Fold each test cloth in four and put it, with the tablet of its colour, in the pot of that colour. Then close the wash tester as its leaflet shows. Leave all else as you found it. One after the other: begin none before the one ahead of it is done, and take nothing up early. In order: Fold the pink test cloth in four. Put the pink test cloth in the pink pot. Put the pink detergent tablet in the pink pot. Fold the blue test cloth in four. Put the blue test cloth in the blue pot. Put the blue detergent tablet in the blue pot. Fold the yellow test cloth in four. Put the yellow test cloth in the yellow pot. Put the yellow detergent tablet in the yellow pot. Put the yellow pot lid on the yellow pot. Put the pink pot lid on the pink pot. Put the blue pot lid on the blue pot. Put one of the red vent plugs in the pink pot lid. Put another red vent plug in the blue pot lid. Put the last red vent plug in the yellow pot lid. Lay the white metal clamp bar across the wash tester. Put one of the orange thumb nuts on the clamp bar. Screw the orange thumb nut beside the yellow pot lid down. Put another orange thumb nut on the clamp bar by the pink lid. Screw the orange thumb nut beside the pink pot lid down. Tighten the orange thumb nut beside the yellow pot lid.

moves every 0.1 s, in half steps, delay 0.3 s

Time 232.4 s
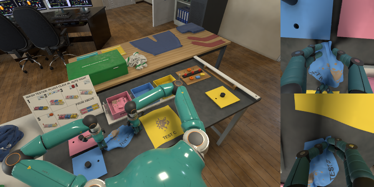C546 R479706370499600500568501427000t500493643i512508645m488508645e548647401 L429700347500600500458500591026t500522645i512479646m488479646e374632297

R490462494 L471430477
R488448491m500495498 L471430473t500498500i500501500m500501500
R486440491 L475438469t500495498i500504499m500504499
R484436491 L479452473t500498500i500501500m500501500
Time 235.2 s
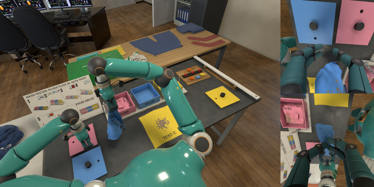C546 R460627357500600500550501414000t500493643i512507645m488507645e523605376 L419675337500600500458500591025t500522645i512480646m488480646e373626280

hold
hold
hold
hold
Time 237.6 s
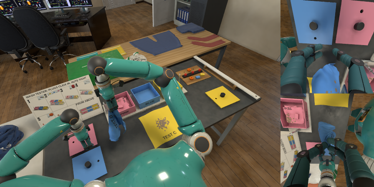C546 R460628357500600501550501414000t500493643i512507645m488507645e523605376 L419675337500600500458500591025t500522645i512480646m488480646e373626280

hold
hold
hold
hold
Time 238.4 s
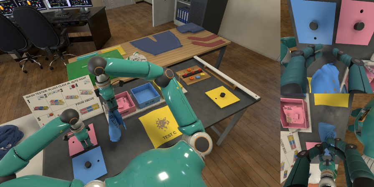C546 R460628357500600501550501414000t500493643i512507645m488507645e523605376 L419675337500600500458500591025t500522645i512480646m488480646e373626280

hold
hold
hold
hold
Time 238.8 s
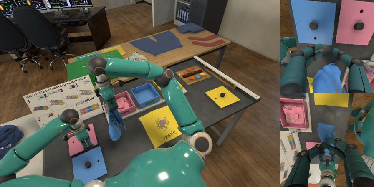C546 R460628357500600501550501414000t500493643i512507645m488507645e523605376 L419675337500600500458500591025t500522645i512480646m488480646e373626280

hold
hold
hold
hold
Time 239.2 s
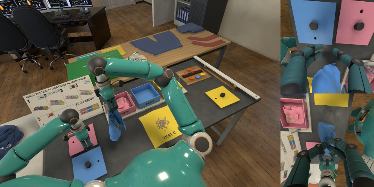C546 R460628357500600501550501414000t500493643i512507645m488507645e523605376 L419675337500600500458500591025t500522645i512480646m488480646e373626280

hold
hold
hold
hold
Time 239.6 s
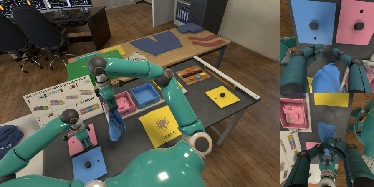C546 R460628357500600501550501414000t500493643i512507645m488507645e523605376 L419675337500600500458500591025t500522645i512480646m488480646e373626280

hold
hold
hold
hold
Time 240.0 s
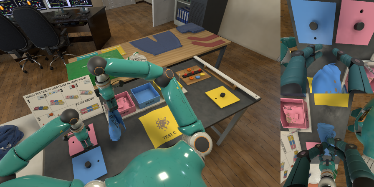C546 R460628357500600501550501414000t500493643i512507645m488507645e523605376 L419675337500600500458500591025t500522645i512480646m488480646e373626280

hold
hold
hold
hold
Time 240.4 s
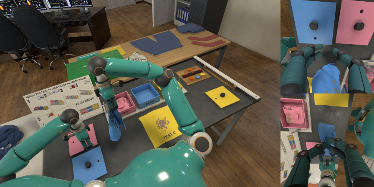C546 R460628357500600501550501414000t500493643i512507645m488507645e523605376 L419675337500600500458500591025t500522645i512480646m488480646e373626280

hold
hold
R498500496500504500500 L496498502
R495498488500510500500e498490490 L488494501
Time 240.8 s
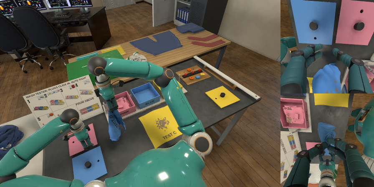C546 R460628357500600501550501414000t500493643i512507645m488507645e523605376 L419675337500600500458500591025t500522645i512480646m488480646e373626280

R489498475500516500500e495486484 L478488503
R486496465500524500500e489484479 L470484507
R484496457500530500500 L462482508
R482494451498532500500 L455480510
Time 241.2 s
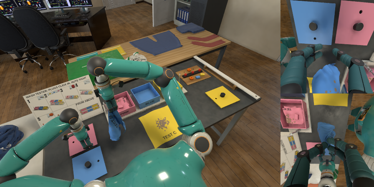C546 R459627355500600501546501411000t500493643i512507645m488507645e523603374 L418674337500600500458500591025t500522645i512480646m488480646e372626278

R480494449498534500500 L453478510
R480494449500534500500 L455478510
R480496449500534500500 L459480510
R480494449500536500500e482480461 L466482508
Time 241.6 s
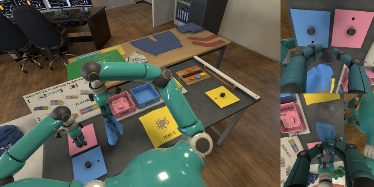C546 R456626345500600500525500403000t500493643i512507645m488507645e519599368 L409670339500600500458500591025t500522645i512480646m488480646e372627276

R480494451500536500500e484480459 L476488505
R480494451500534500500 L486492503
R480496449498534500500 L492496502
R480496451498534500500e476498467
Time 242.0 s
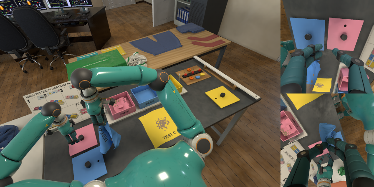C546 R451625334500600501498501400000t500493643i512507645m488507645e514595360 L401666341500600500458500591025t500522645i512480646m488480646e372627275

R482496455500530500500e473504473
R486496461500526500500e475506477
R489496473500518500500e481506483
R493498484500510500500e488506491
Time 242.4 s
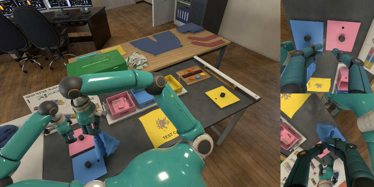C546 R447625323500600500473500404000t500493643i512507645m488507645e509595352 L399665341500600500458500591025t500522645i512480646m488480646e372627275

hold
R500502498500502500500
hold
hold
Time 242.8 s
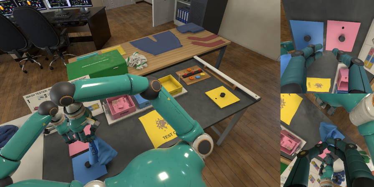C546 R445624318500600500461500408000t500493643i512507645m488507645e506596350 L399665341500600500458500591025t500522645i512480646m488480646e372627275

hold
hold
hold
hold
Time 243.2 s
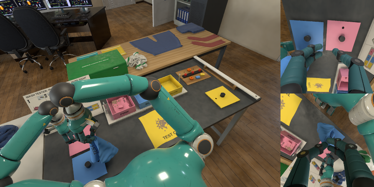C546 R445624318500600500461500408000t500493643i512507645m488507645e506596350 L399665341500600500458500591025t500522645i512480646m488480646e372627275

hold
hold
hold
hold
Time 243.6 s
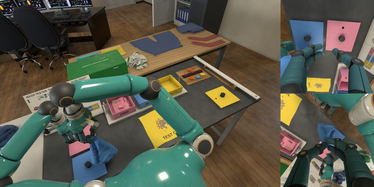C546 R445624318500600500461500408000t500493643i512507645m488507645e506596350 L399665341500600500458500591025t500522645i512480646m488480646e372627275

hold
hold
hold
hold
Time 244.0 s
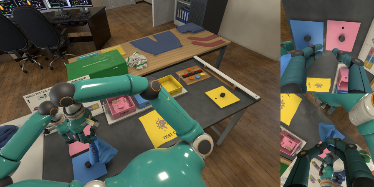C546 R445624318500600500461500408000t500493643i512507645m488507645e506596350 L399665341500600500458500591025t500522645i512480646m488480646e372627275

hold
hold
hold
hold
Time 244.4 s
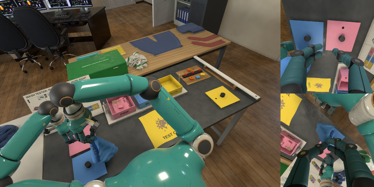C546 R445624318500600500461500408000t500493643i512507645m488507645e506596350 L399665341500600500458500591025t500522645i512480646m488480646e372627275

hold
hold
hold
hold
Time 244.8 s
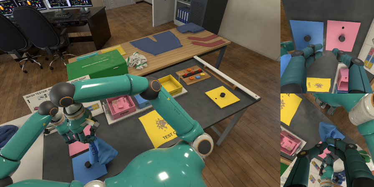C546 R445624318500600500461500408000t500493643i512507645m488507645e506596350 L399665341500600500458500591025t500522645i512480646m488480646e372627275

hold
hold
hold
hold
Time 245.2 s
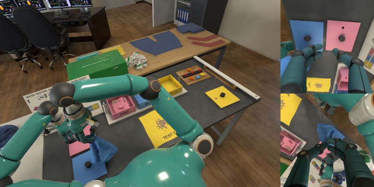C546 R445624318500600500461500408000t500493643i512507645m488507645e506596350 L399665341500600500458500591025t500522645i512480646m488480646e372627275

hold
hold
hold
hold
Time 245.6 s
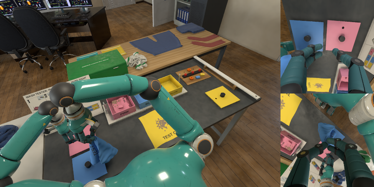C546 R445624318500600500461500408000t500493643i512507645m488507645e506596350 L399665341500600500458500591025t500522645i512480646m488480646e372627275

hold
hold
hold
hold
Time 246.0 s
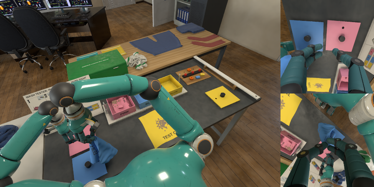C546 R445624318500600500461500408000t500493643i512507645m488507645e506596350 L399665341500600500458500591025t500522645i512480646m488480646e372627275

hold
hold
hold
hold
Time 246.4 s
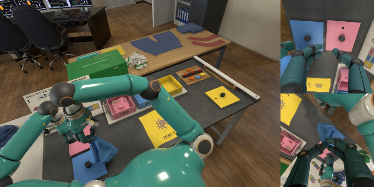C546 R445624318500600500461500408000t500493643i512507645m488507645e506596350 L399665341500600500458500591025t500522645i512480646m488480646e372627275

hold
hold
R502504504 L502500500
R504510506
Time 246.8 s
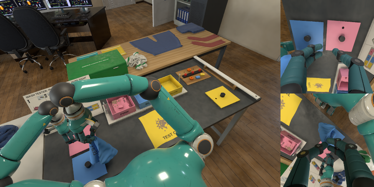C546 R445624318500600500461500408000t500493643i512507645m488507645e506596350 L399665341500600500458500591025t500522645i512480646m488480646e372627275

R505522512 L504500502
R507532518 L506500502
R511540525 L508502502
R513544527 L510502500
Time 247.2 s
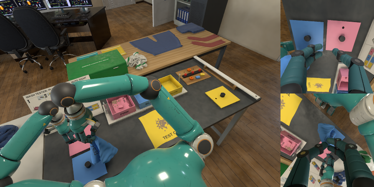C546 R446626319500600500461500408000t500493643i512507645m488507645e507596353 L400665341500600500458500591025t500522645i512480646m488480646e372627275

R513546527 L510502500
R513544527e518516537 L508500502
R515544529500498500500e520516535 L508500502
R515542531500494500500e518518537 L510502500
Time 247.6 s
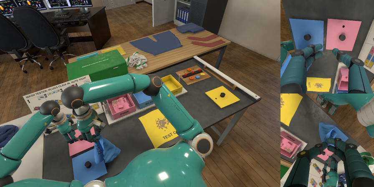C546 R448635324500600500461500408000t500493643i512507645m488507645e510600362 L401666342500600500458500591025t500522645i512480646m488480646e372626276

R515542531500494500500e516522537 L510502500
R517542531500494500500e518522535 L510502502
R516542533500494500500e516522533 L510502502
R516540533500494500500e518522533 L510500502
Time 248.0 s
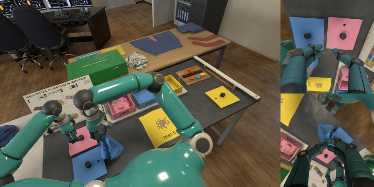C546 R451644330499600500464500407000t500493643i512507645m488507645e514604370 L403666342500600500458500591025t500522645i512480646m488480646e372626277

R514542533500494500500e518524533 L508502500
R516542533500494500500e521524531 L508502500
R516540533500494500500 L508502502
R516540535500496500500 L510500502
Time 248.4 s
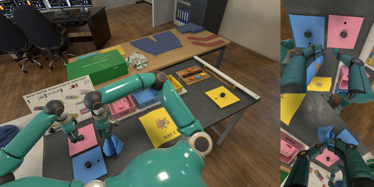C546 R454653338499600500468500405000t500493643i512507645m488507645e518610377 L406666343500600500458500591025t500522645i512480646m488480646e372626278

R518538535500494498500 L510500500
R518538533500494498500 L510502500
R516538535500492500500 L508502502
R516540535500488500500 L508502502
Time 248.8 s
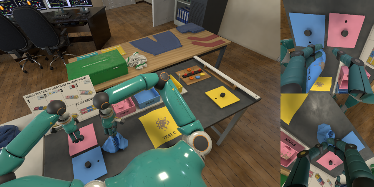C546 R458662345499600500471500404000t500493643i512507645m488507645e523615384 L407666343500600500458500591025t500522645i512480646m488480646e373626279

R518540535500486500500 L510502500
R518538535500486500500e527522521 L510502500
R516538535500486500500 L508500502
R516538535500484500500 L508500502
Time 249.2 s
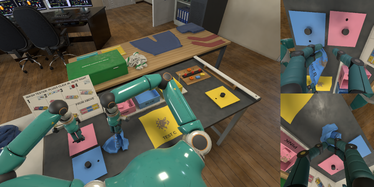C546 R462671353500600500479500402000t500493643i512507645m488507645e528622389 L409667343500600500458500591025t500522645i512480646m488480646e373625281

R518538537502484500500 L510502502
R518536539502486500500 L510502500
R520536537500484500500 L510500500
R520534537500484500500 L510500502
